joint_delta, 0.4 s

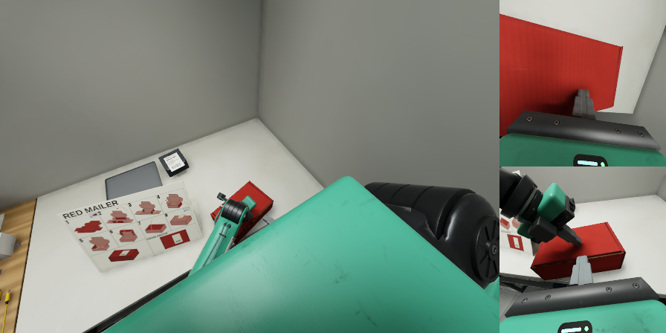R joints -48 14 -3 119 43 -4 -37, 315 -247 121, 89 20 -40, 22 -97 0, 0. L joints 9 -7 -57 89 4 -70 67, 403 -213 101, 28 -42 -86, 10 -88 46, 0. Torso joints 914. Base. Head -32 53. Camera 114 -41 847, 51 -32 -79, -53 -85 0

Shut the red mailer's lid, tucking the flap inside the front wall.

R500499501501500499500500 L503503494480503520505500 B500500500
